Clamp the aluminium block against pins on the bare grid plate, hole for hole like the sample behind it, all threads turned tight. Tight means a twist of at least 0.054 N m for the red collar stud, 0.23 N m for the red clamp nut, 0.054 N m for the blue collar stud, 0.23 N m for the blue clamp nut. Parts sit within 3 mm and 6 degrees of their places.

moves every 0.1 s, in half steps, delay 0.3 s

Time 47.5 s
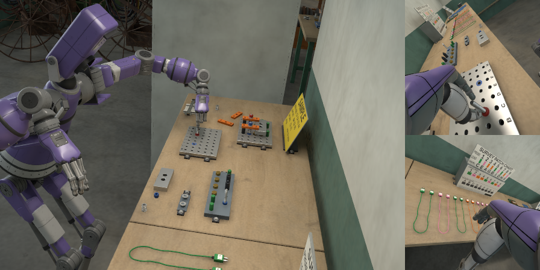C529 R428657470500600500576500435096t515488623i521606624m504606625r487607622e348651470 L513715676499600500482500598011t515472625i516435626m507456574r490460566e441653703

L521476417500476500500
L523488402501474499500
L521496401500472500500e522486487
L522498400499472499500e530480481
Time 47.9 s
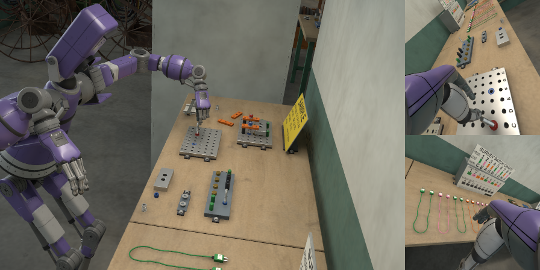C529 R428657470500600500576500435096t515488623i521606624m504606625r487607622e348651470 L516707665500600500467500594011t515472625i516435626m507456574r490460566e440652704

L524496401499472499500e535480475
L522498400500472500500e542482468
L522496400500472500500e544476459
L521498401499472499500e547470453
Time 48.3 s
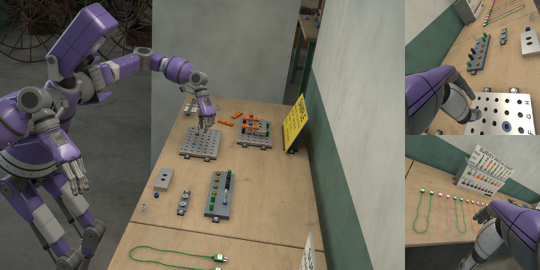C529 R428657470500600500576500435096t515488623i521606624m504606625r487607622e348650470 L520706646500600500450500587011t515472625i516435626m507456574r490460566e444649701

L521496401499472499500e549470445
L521498401500472500500e552482439
L524498401500472500500e550482432
L525494399499472499500
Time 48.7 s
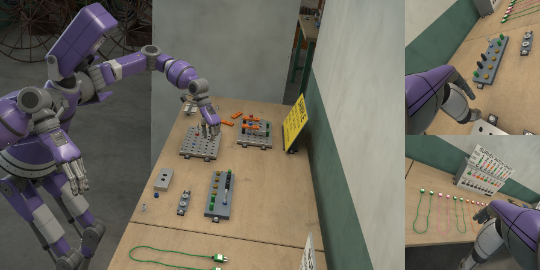C529 R428657470500600500576500435096t515488623i521606624m504606625r487607622e348650470 L526706620500600500431500572011t515472625i516435626m507456574r490460566e457642688

L521498401499472499500
L522498400499470499500
L524496398500470500500
L522496400500472500500e532492395
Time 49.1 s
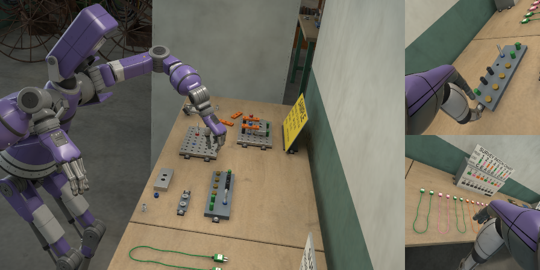C529 R428657470500600500576500435096t515488623i521606624m504606625r487607622e348651470 L531705598500600500418500557011t515472625i516435626m507456574r490460566e468638671

L522496400499472499500e525492388
L523498402499472499500e516500389
L522498400500472500500e508508379
L522496400500472500500
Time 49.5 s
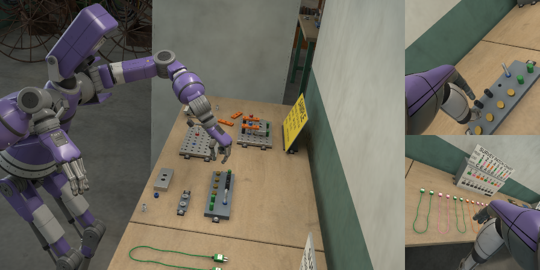C529 R428657470500600500576500435096t515488623i521606624m504606625r487607622e348650470 L536704576500600500407500537011t515472625i516435626m507456574r490460566e475636648

L520504411500474500500
L512520441500484497500
L505530470500492497500
L504518493
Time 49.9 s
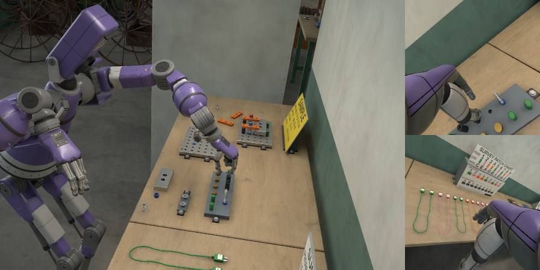C529 R428657470500600500576500435096t515488623i521606624m504606625r487607622e349651470 L540704557499600500402499520011t515472625i516435626m507456574r490460566e476639627

hold
L500500500
hold
L501504496
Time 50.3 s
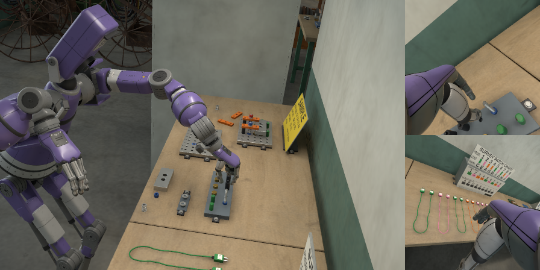C529 R428657470500600500576500435096t515488623i521606624m504606625r487607622e349651470 L541708551500600500401500514011t515472625i516435626m507456574r490460566e475644616

L502512486
L500522479
L500528484
L501530490
L501524499
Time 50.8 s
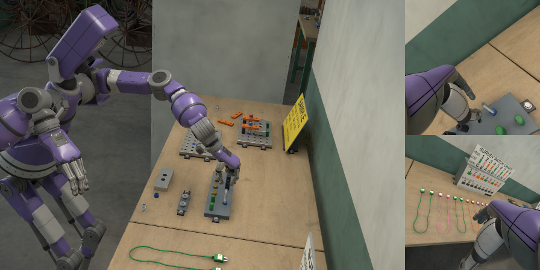C529 R428657470500600500576500435096t515488623i521606624m504606625r487607622e349651470 L541709549500600500401500514011t515472625i516435626m507456574r490460566e475645614

L500516500
L500508500
hold
hold
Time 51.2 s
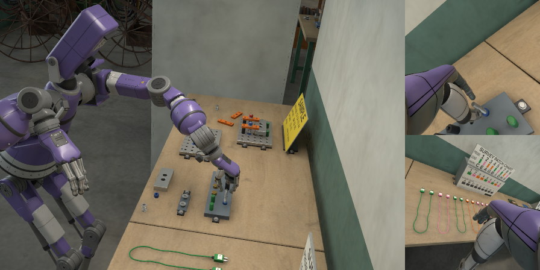C529 R428657470500600500576500435096t515488623i521606624m504606625r487607622e349651470 L542715547500600500401500514011t515472625i516435626m507456574r490460566e474650611

Lt500494500i500505500
hold
Lt500494500i500506500
Lt500494500i500506500
Lt500495500i501506500
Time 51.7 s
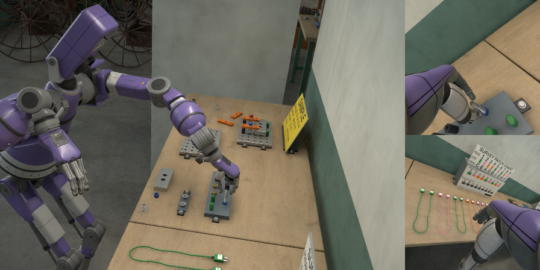C529 R428657470500600500576500435096t515488623i521606624m504606625r487607622e349651470 L541716547500600500401500514007t515469625i516437626m507456574r490460566e474650611

Lt500494500i501506500
Lt501495498i501505498
Lt501490496i501510496m500500498r500500498
Lt502485494i503514494m500500497r500500497
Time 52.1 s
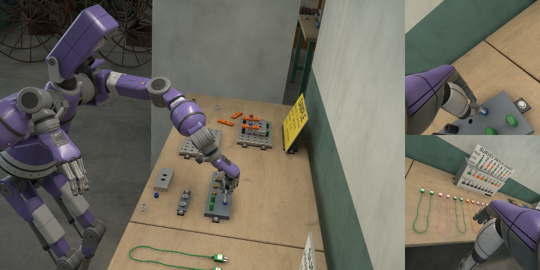C529 R428657470500600500576500435096t515488623i521606624m504606625r487607622e349651470 L542716547500600500401500514000t515464625i516442626m507456574r490460566e474650611

Li503514494m500500497r500500497
L500490500t502485494i503515494m500500497r500500497
L499466501t502484494i501515494m500500497r500500497
L497452513500494500500m500500497r500500497e501462514
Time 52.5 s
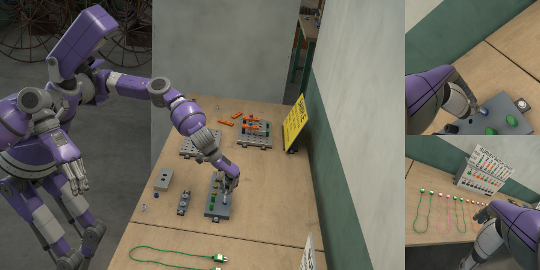C529 R428657470500600500576500435096t515488623i521606624m504606625r487607622e349651470 L542716547500600500401500514000t515462624i517444626m507456572r490460563e474650611

L491464532500480500500i501516494m500500497r500499497e501458523
L486482549500468500500m500500497r500499497e506468529
L483496555501464501500m500500497e508490536
L484498558501462501500m500500497r500499498
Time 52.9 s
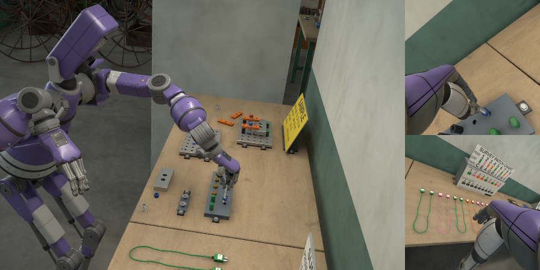C529 R428657470500600500576500435096t515488623i521606624m504606625r487607622e348650470 L541709549501600500400501510000t515462624i516444625m507456568r490459560e474644614

L482496559500462500500
L482498562500462500500
L482498559501462501500t503484495m500499499r500499499
L484500558501462501500
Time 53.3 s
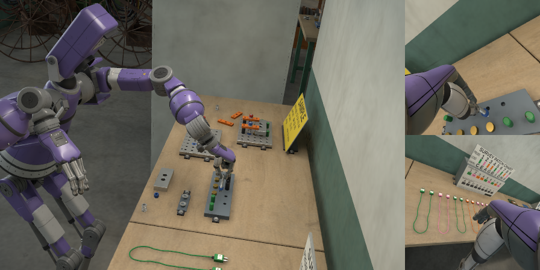C529 R428657470500600500576500435096t515488623i521606624m504606625r487607622e348650470 L538708560500600500401500486000t515462624i516444626m507456565r490458557e476642620

L484498558499462501500e501486523
L481498561499462501500
L481498561501462501500
L484498560501462501500
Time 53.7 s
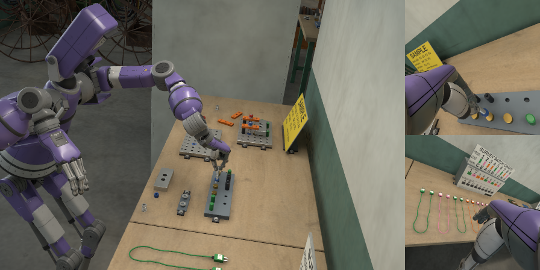C529 R428657470500600500576500435096t515488623i521606624m504606625r487607622e348651470 L534708575500600500411500455000t515462624i516444626m507455563r490457556e476638629

L484500558501462501500
L484500558501464501500
L482498559501464501500e499492526
L481498558500462500500e499492526
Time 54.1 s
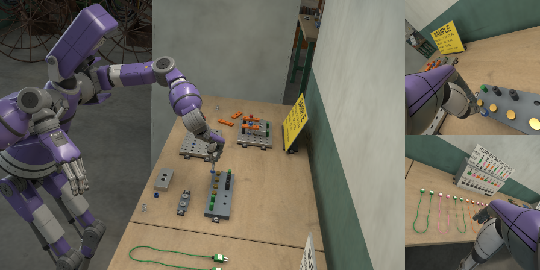C529 R428657470500600500576500435096t515488623i521606624m504606625r487607622e348651470 L530707588500600499428500431000t515462625i516444626m507455563r490457556e476637635

Re499500501 L484498558500462500500e497496527
L484500560501462501500
L482498559501462501500
L482498559500462500500
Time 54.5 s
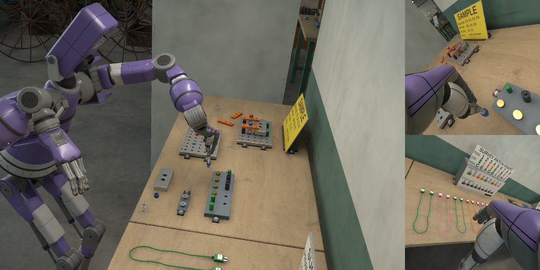C529 R428657470500600500576500435096t515488623i521606624m504606625r487607622e348650470 L526707599501600499448500415000t515462625i516444626m507455563r490457556e476636640

L484498558500462500500
L482498559501462501500e493496529
L482498559501464501500e490488529
L484498560500462500500
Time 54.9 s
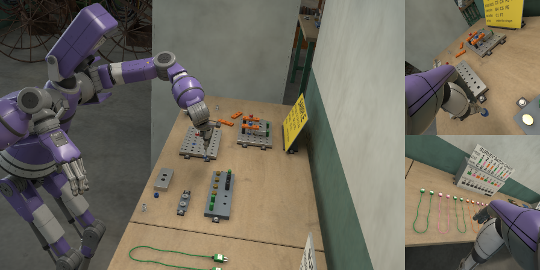C529 R428657470500600500576500435096t515488623i521606624m504606625r487607622e348650470 L522707613501600500474500403000t515462625i516444626m507455563r490457556e475636647

L484498560500462500500
L482496559500462500500t504484494
L482500559501462501500
L482500559500462503500
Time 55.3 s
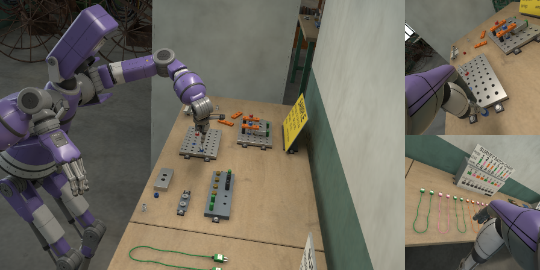C529 R428657470500600500576500435096t515488623i521606624m504606625r487607622e349651470 L518706628501600500507500400000t515462625i516444626m507455563r490457556e473635657

L482498559499464501500
L484498558500464500500e485498535
L482498559501462501500
L486506552501466501500
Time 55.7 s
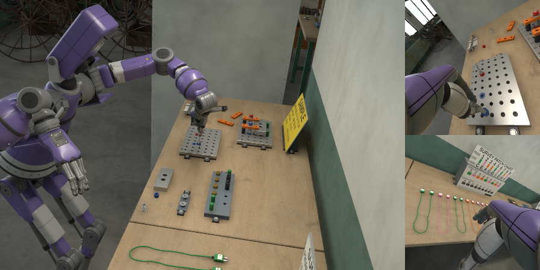C529 R428657470500600500576500435096t515488623i521606624m504606625r487607622e349651470 L515706639500600500532500405000t516462624i516444626m507455563r490457556e471637663

L491524535500478500500
L495528517500490500500
L498516506
hold
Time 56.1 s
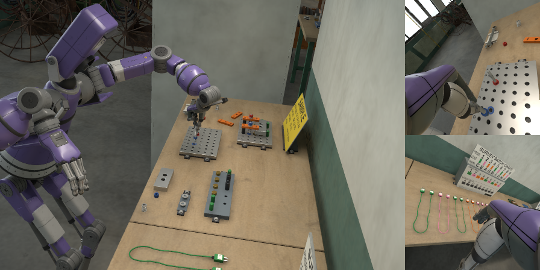C529 R428657470500600500576500435096t515488623i521606624m504606625r487607622e348651470 L511707652500600500558500419000t516462624i516444626m507455563r490457556e468638672

hold
L500506500
L499512501
L499514501
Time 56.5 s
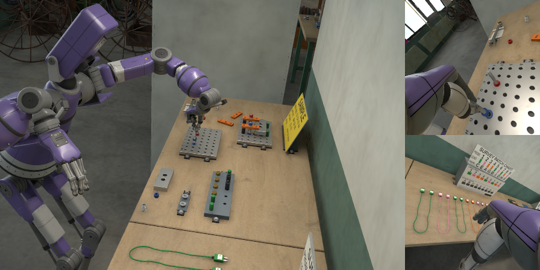C529 R428657470500600500576500435096t515488623i521606624m504606625r487607622e348651470 L510710654500600500560500420000t516462624i516444626m507455563r490457556e468640672

L500512500
L501510499
L501508496
hold
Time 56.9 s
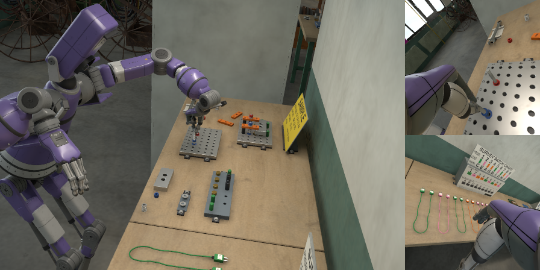C529 R428657470500600500576500435096t515488623i521606624m504606625r487607622e348651470 L510713654500600500560500420000t516462624i516444626m507455563r490457556e468641672

Lt501484494
hold
hold
L500502500500544500500
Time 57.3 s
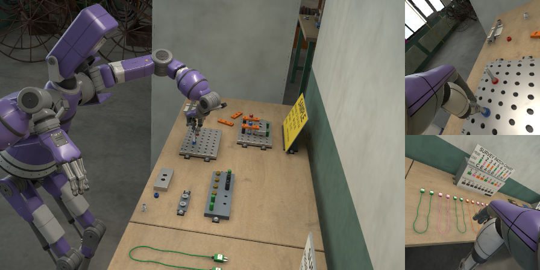C529 R428657470500600500576500435096t515488623i521606624m504606625r487607622e348651470 L510714654500600500560500420000t517462625i516444626m507455563r490457556e469641672

L500502500500588500500e480482528
L499502499500604500500
L499502499500606500500e462506560
L497502500500606500500e452524572
L499502501500606500500e440538583
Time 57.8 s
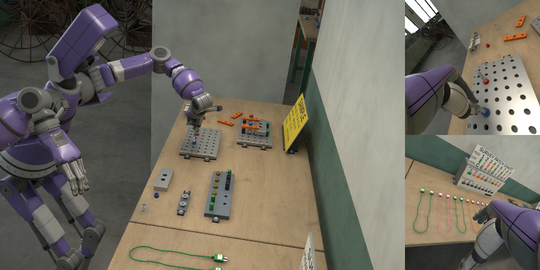C529 R428657470500600500576500435096t515488623i521606624m504606625r487607622e348651470 L511714654500600500522500402000t516462624i516444626m507455563r490457556e467639675

L499502499500606500500t500484494e430548585
L499502501500606500500
L499502501499608501500
L500502503497604500500
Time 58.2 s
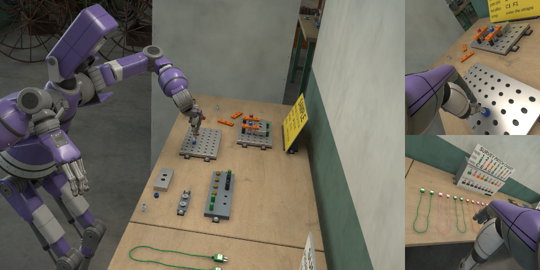C529 R428657470500600500576500435096t515488623i521606624m504606625r487607622e348651470 L510714653500600500437500422000t516462624i516444626m507455563r490457556e453646693

L500502503499600499500
L500502503499600499500
L500502503499590501500
L500502503499582501500
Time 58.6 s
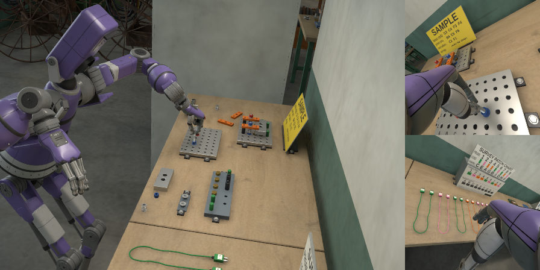C529 R428657470500600500576500435096t515488623i521606624m504606625r487607622e349651470 L510714653500600501400500491000t516462624i516444626m507455563r490457556e435654706

L500502503497578500500
L502502504497578500500
L503502503500576500500
L503502503500580500500
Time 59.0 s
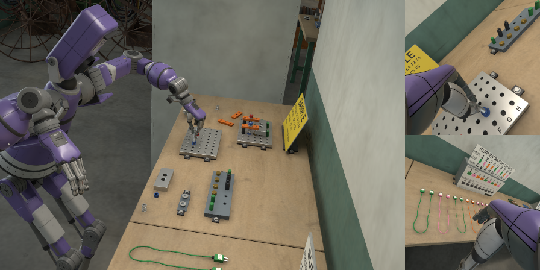C529 R428657470500600500576500435096t515488623i521606624m504606625r487607622e349651470 L510714653499600501412499547000t516462624i516444626m507455563r490457556e430656709

L503502503499588501500
L503502503499596501500
L503502500500600500500t499485494i503517493e581482448
L503502500500604500500
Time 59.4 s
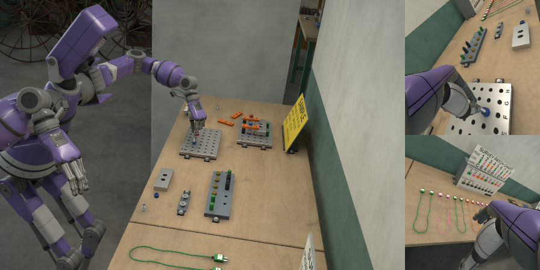C529 R427657470500600500576500435096t515488623i521606624m504606625r487607622e349651470 L510714654500600501455499589000t516462624i516444626m507455563r490457556e434654707

L503500500499606501500
L503500500500606503500e579498420
L503502500501604501500
L501502499503604500500e559496424
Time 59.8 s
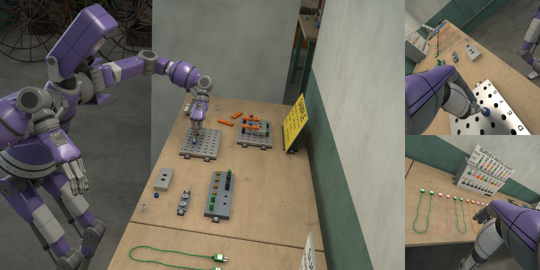C529 R427657470500600500576500435096t515488623i521606624m504606625r487607622e348651470 L510714654501600500530500595000t516462624i516444626m507455563r490457556e450651697

L503500497503608500500
L503500497501606501500e535488440
L501500499501606501500
L503500497501594501500e514482469
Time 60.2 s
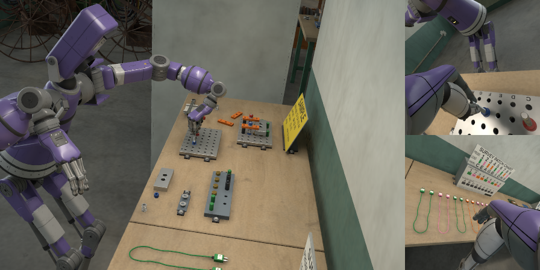C529 R428657470500600500576500435096t515488623i521606624m504606625r487607622e348651470 L510715654501600500589499545000t516462624i516444625m507455563r490457556e465651680

L501500496501552501500
L500500497
hold
hold
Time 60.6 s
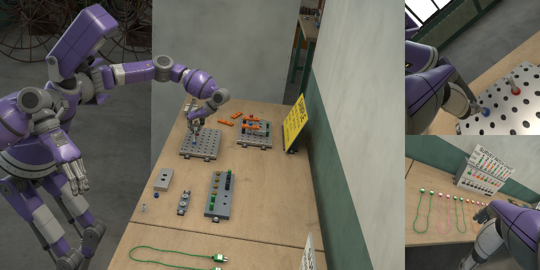C529 R428657470500600500576500435096t515488623i521606624m504606625r487607622e348651470 L510715654500600499597500476000t516462624i516444625m507455563r490457556e470648671

L500500497501498499500t499490497i502511496
L500500497501488499500t500498499i501503499
L500500497500450500500t500501500i500499500
L501502499500412500500t500501500i500499500
L501502499500396500500t500502500i499498500e485510532
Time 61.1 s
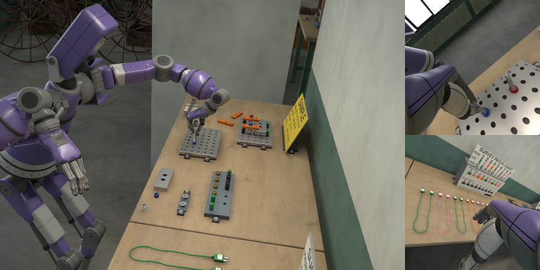C529 R428657470500600500576500435096t515488623i521606624m504606625r487607622e348651470 L510715654500600500597500474000t516463624i516444626m507455563r490457556e470647671

L500500500500394500500t500502500
L499498501500396500500t500505500i499495499m500500502r500501502
L500500503500396500500t499504500m500499504r500502506e448500571
L500500503499394499500m500500505r500502508
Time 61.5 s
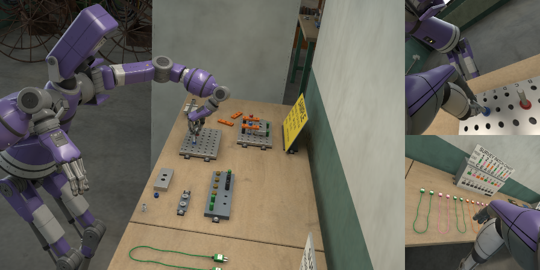C529 R428657470500600500576500435096t515488623i521606624m504606625r487607622e348651470 L510715653500600500596499528002t516465625i516441626m507455563r490457556e468650675

L499498501499394499500m500503505r500502506
L499500501499396499500m499503505r500501504
L500500500499396499500m499501504
L499500499499398499500m500499503r500500502
